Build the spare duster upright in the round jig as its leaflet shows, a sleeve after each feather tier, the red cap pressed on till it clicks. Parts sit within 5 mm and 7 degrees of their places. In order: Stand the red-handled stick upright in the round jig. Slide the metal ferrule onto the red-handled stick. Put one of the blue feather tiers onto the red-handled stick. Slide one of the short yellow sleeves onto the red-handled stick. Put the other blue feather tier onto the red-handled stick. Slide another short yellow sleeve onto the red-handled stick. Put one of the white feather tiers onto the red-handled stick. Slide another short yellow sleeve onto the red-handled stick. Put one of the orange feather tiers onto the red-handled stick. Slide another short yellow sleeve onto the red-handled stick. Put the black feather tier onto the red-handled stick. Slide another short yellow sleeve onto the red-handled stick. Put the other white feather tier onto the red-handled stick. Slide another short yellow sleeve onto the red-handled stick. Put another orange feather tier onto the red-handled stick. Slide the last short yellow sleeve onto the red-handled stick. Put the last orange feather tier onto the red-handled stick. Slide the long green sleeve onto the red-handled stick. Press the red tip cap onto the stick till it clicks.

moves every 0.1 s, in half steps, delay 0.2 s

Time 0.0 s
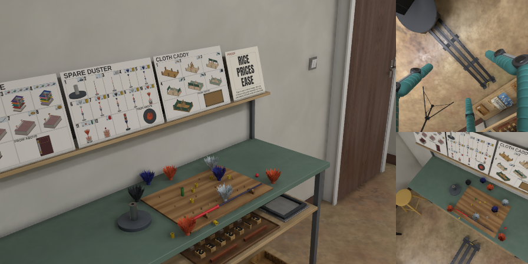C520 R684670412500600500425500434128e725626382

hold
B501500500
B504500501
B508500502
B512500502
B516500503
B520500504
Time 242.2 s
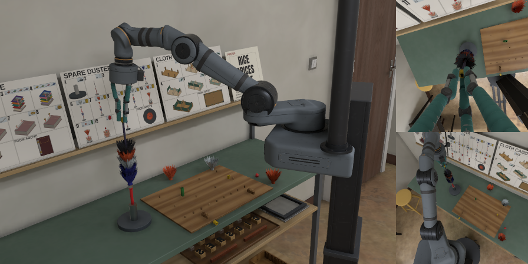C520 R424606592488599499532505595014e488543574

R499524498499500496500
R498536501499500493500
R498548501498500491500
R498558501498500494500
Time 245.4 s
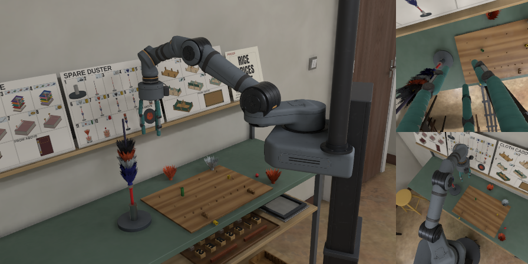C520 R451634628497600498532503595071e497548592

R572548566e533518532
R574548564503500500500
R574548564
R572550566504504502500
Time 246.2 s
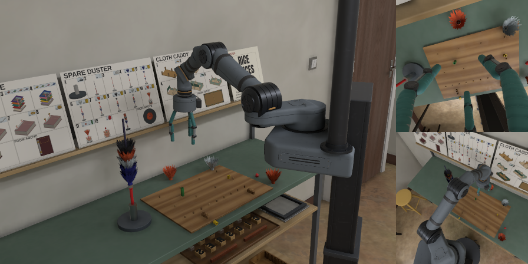C520 R481656657494600503536499593098e512556608

R553556573516512510500
R552556576517514512500
R552556576519514511500
R557554572520516510500
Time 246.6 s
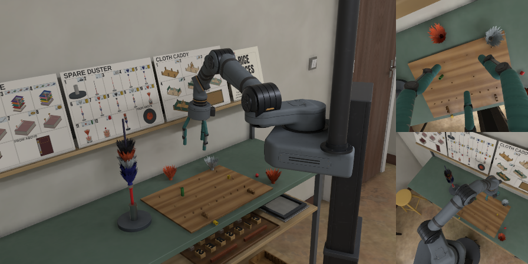C520 R493668673488598515544492589098e520564616

R558554567521516511500
R553552560521516511500
R545550554520516510500
R529542546518514506500
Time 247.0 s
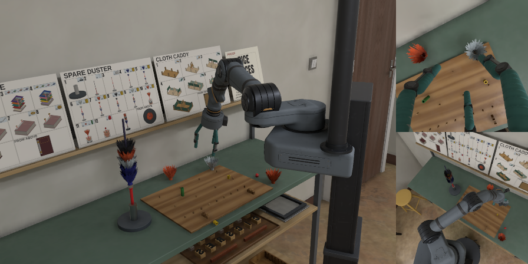C520 R506680688483594530555484582098e529575620

R517538538515510503500
R502526529510506503500
R494516518
R492506509
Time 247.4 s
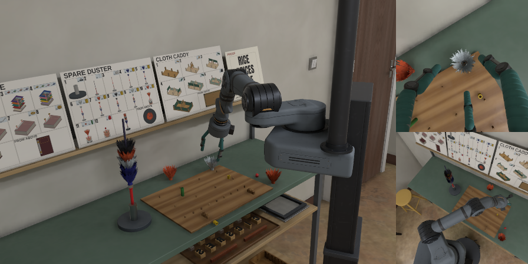C520 R510688696483590540562479575098e531584622

hold
hold
hold
R501508504
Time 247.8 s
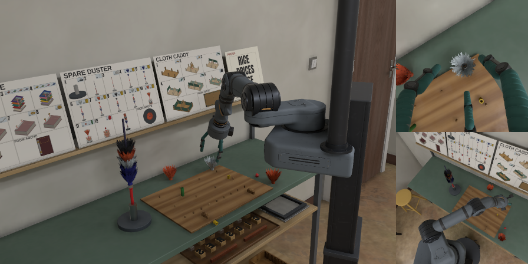C520 R509689697482590540562478575098e531585622

R500520510
R497536515
R495548519
R495550522
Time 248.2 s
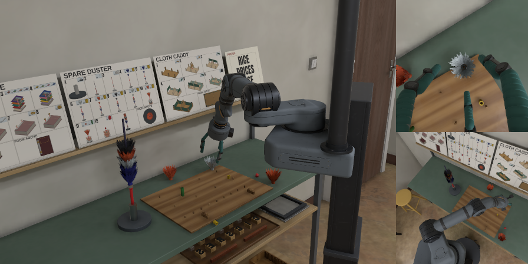C520 R509693699483590540562478575098e530589625

R493544521
R494530515
R496520508
hold
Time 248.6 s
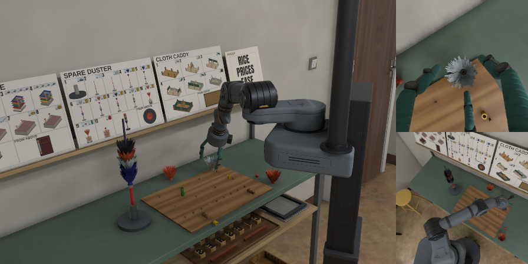C520 R508702703483590540562479575098e530598630

hold
hold
R500500500500500500460
R500500500500500500460
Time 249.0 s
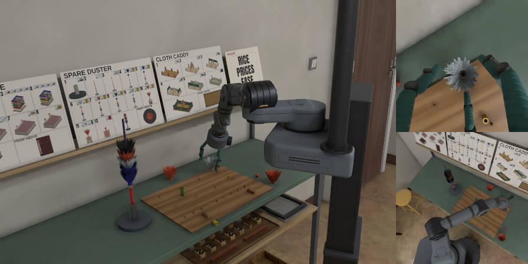C520 R508703704482590540562478575098e530599630

R500500500500500500460
R500500500500500500460
R500500500500500500460
R500500500500500500461
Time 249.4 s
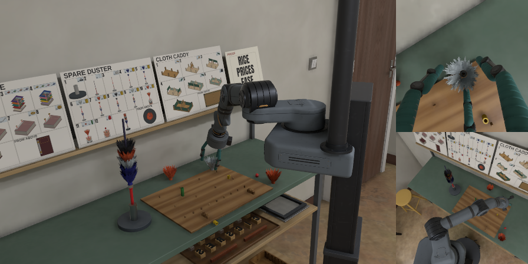C520 R508703704482590540562478575078e530599630

hold
hold
hold
hold
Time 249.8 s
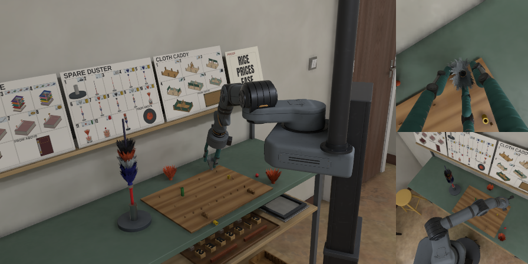C520 R508704704482590540562478575043e530599630

hold
R498500501500500500496
Re501510492
hold
hold
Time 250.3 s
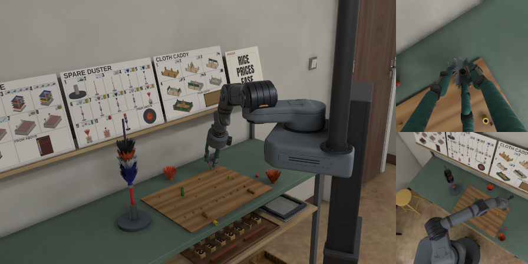C520 R508703704483590540562478575042e530600629

hold
hold
R502492499
R502480496
R506458485
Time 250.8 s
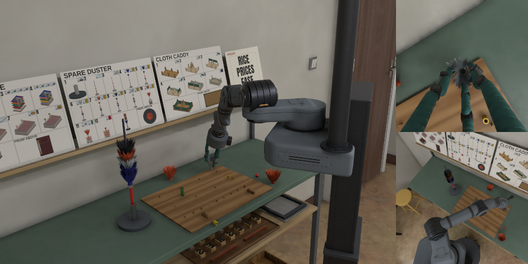C520 R508703704482590540562478575042e530600628

R511440471
R508426458498496497500
R499422447495494497500
R483428440492490493500
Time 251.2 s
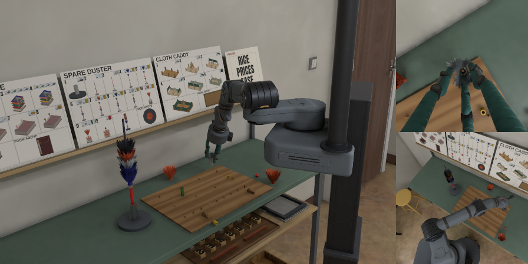C520 R509693700482590541562478575042e531588622

R468436436488484491500
R450440433486478488500
R438444431483476488500e462444474
R434444430483476488500
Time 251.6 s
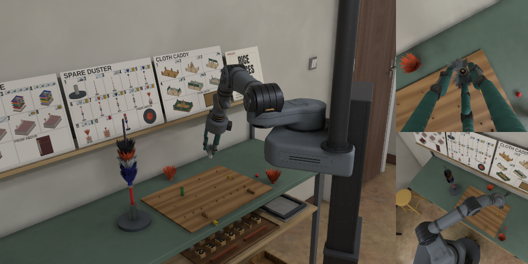C520 R505678687483592534553479582042e528572615

R434444430484476490500
R434442432487478490500
R435440437488480491500
R436436438491484495500
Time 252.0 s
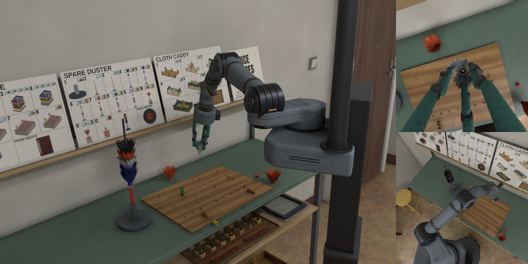C520 R491665672485596522536485592042e519561609

R439434441492488496500
R438430444494490499500
R438428447497492500500
R438428447497494500500
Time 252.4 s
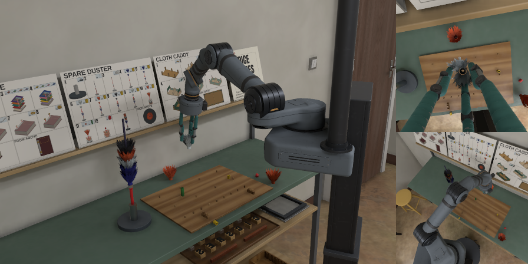C520 R477651659487598515525489596042e513552601

R436426448497494500500
R438426450497494500500
R442428449497494500500
R445430444498494501500
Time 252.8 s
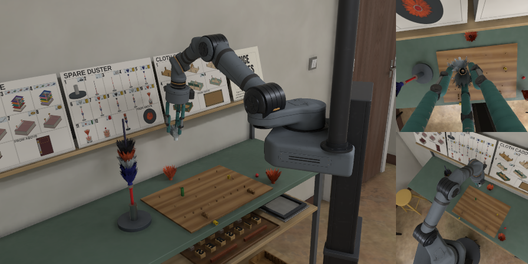C520 R464635647486598513521490597042e508544593

R449430438
R454432432499498498500
R457434427499498498500
R462436423
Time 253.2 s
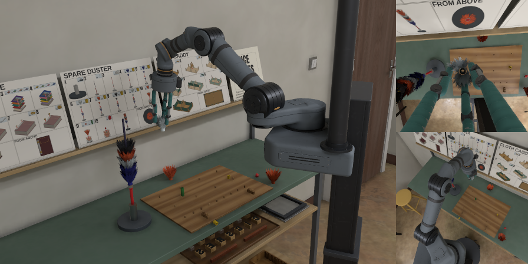C520 R453620635485598512518491598042e505538584

R468438421
R468438418
R468440418
R464446419500498500500
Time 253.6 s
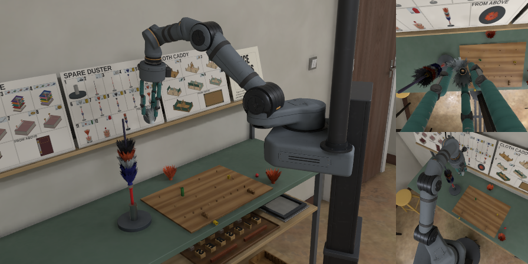C520 R445606618486598512517491598042e503532574

R462452423500496500500
R462462428498496501500
R462470433498494501500
R467480445501494502500
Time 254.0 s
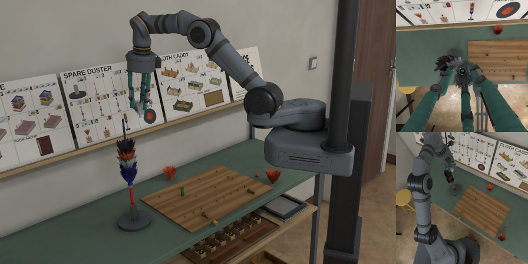C520 R437594600485598512515490598042e500531567

R470488455501494502500
R479494470
R488496484
R495498494
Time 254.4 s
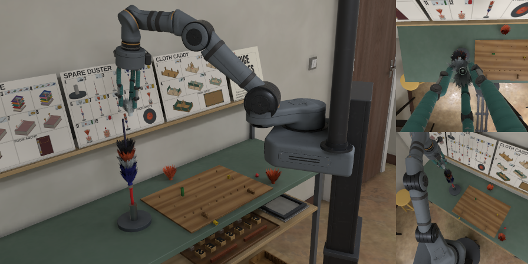C520 R430590589484598512511490599042e496533563

hold
hold
hold
R498500501
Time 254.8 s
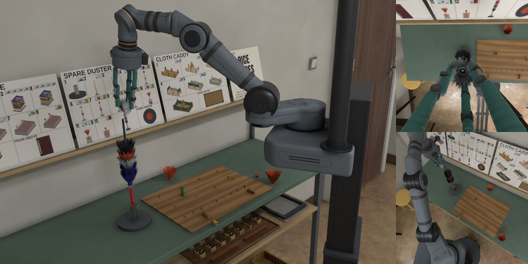C520 R429590588484598511511490599042e496533563

R495500504
R492502506
R492502509
R491502507
R491500507
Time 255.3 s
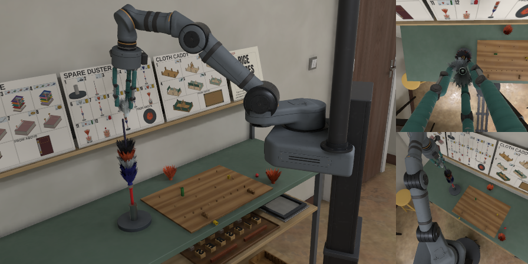C520 R428590588484598512511490599042e494534564

R492500506
R492500506
R491502507
R491502507
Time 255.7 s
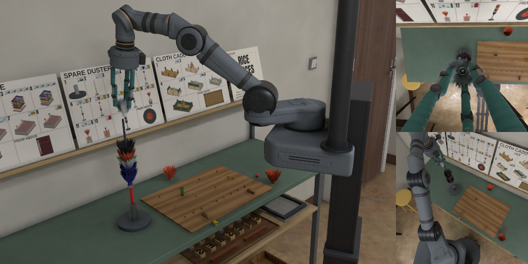C520 R427590590484598512511490599042e492536567

R491500507
R491500507
R492502506
R497506505
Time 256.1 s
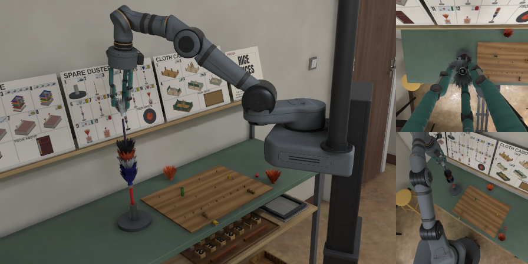C520 R424590592484598512511490599042e489538569

R498510501
R499510498
R499508498
R500506500
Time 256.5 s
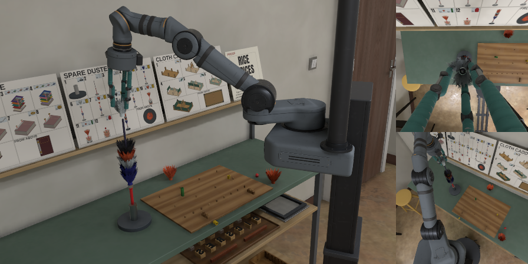C520 R424592592484598511511490599042e489539569

R501506502
hold
R500504500
R500504500
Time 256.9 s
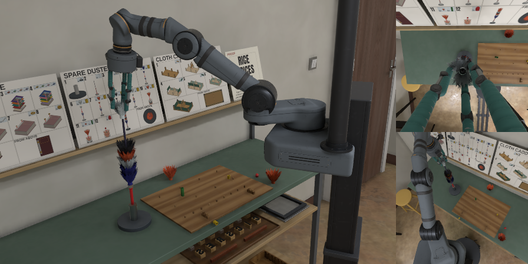C520 R424593592484598511511490599042e490539569

R500506500
R500506500
R500508500
R500508500
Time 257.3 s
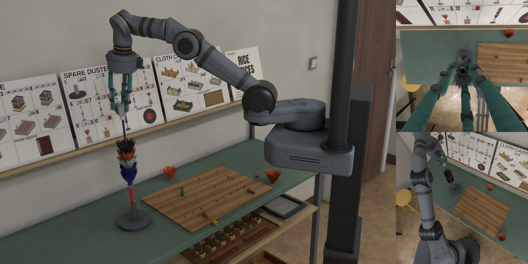C520 R424594592484598511511490599042e490539568

R500508500
R500508500e501506494
R500508500e498510494
Re500504497
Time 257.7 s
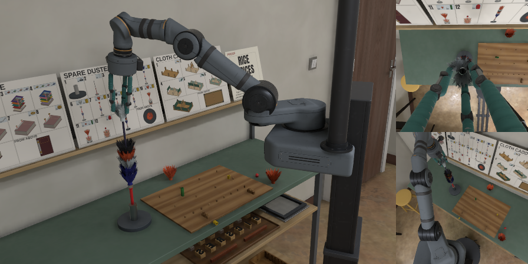C520 R424596592484598511511490599042e490539567

hold
R500500500
hold
hold
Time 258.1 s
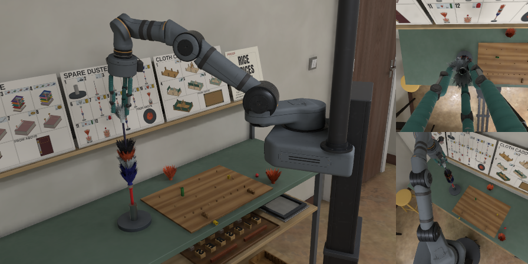C520 R424597592484598512511490599042e490540567

R499504498
R500510500501498502500
R502522499
R502532499503500500514
R502546499500500497500
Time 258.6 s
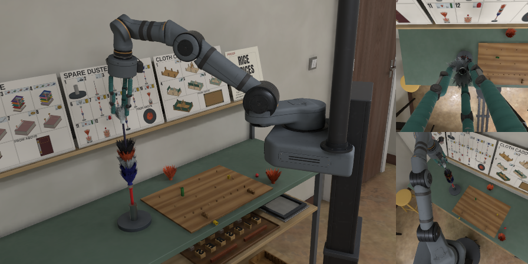C520 R424599592483598512510490599042e491540566

R500560500498500494500
R500566503495500494500
R498564501494500492500
R500554500495502494500
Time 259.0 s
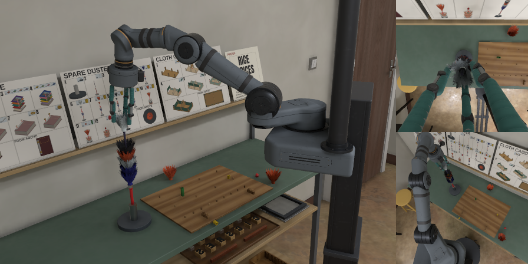C520 R424610592486598511510491599057e489544565

R500544500496500495500
R500528500498500497500
R500518500499500498525
hold
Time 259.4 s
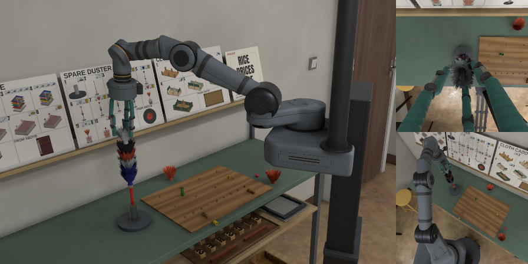C520 R424621592491599507510494599057e486549568

hold
hold
hold
hold
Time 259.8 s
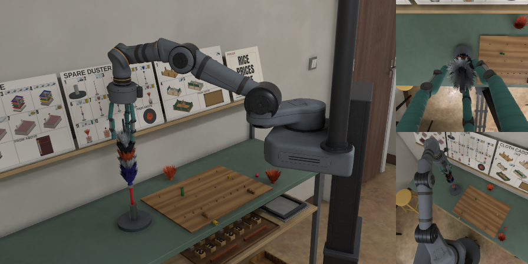C520 R424622592491599507510494599074e486550568

hold
hold
hold
R500492500
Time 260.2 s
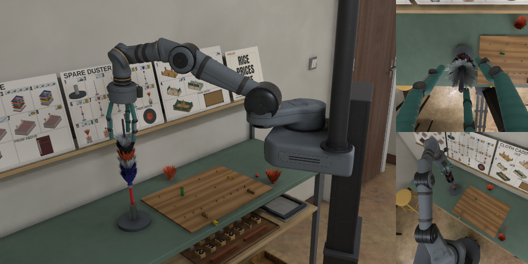C520 R424622592491599507510494599082e486550567

R501480502
R501466507
R504458518
R508466537
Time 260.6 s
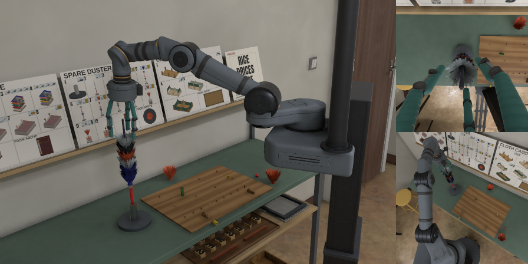C520 R424618593491599507510494599082e486548568

R515480557
R523496571
R533508574497500500460
R548524567497502500460
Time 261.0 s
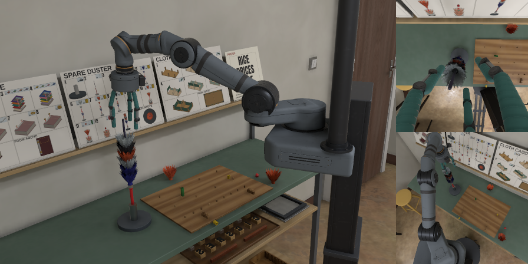C520 R427613604491599507510494599082e487546576

R560534560500506500460
R571542548500506500460
R578546541500506500463e544498501
R579550542500506500500e545502503
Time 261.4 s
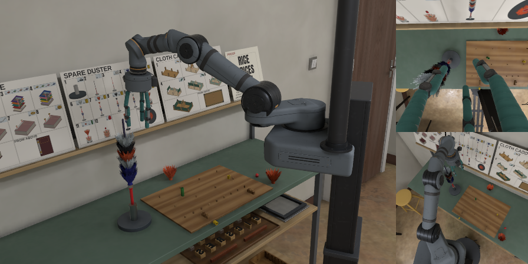C520 R439620617491599506513495599060e495544581

R577550543
R577548546500502497500
R573546547500502497500
R568548548499504498500
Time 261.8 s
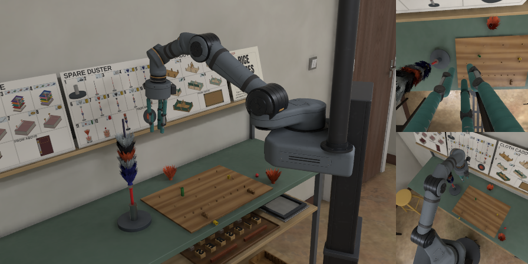C520 R456631626491599506516496599032e504544583

R567550549500504500500
R565550550501506502500
R564552549500508503500
R565558550500512503500
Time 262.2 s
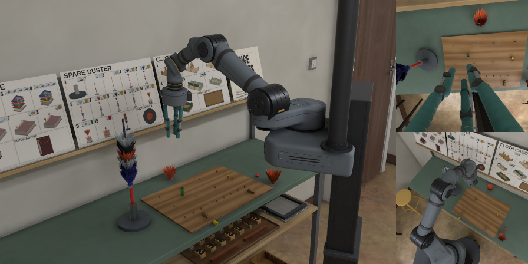C520 R470642637491599506519496598032e511546589

R564560549498518504500
R564564546498522504500
R567566546499524506500
R569568545498528507500
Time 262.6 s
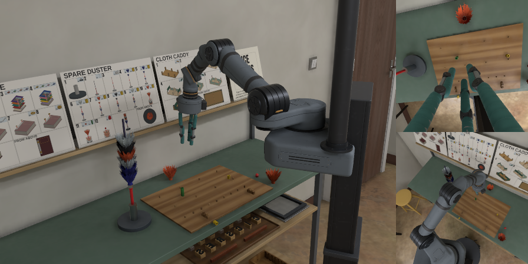C520 R484655648489599505531498595032e517553599

R570568544498532507500
R570566544498534507500e543546538
R572564543498536507500e546550535
R573558541497536505500
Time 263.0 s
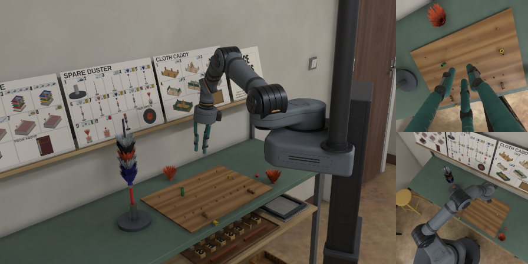C520 R499670657485599506552502586032e525562608

R575554540497536502500
R573550541497534502500
R571544541498534501500
R565542538498530501500
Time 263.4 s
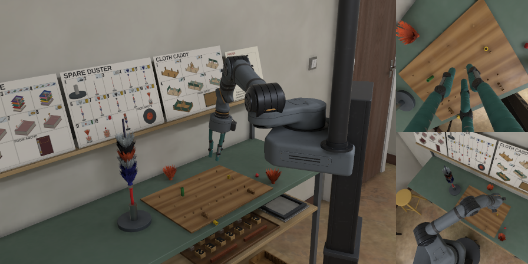C520 R515682666484598507572507569032e534571617

R556540535497524500500
R542534528499520498500
R530528522500516497500
R520520512500510497500
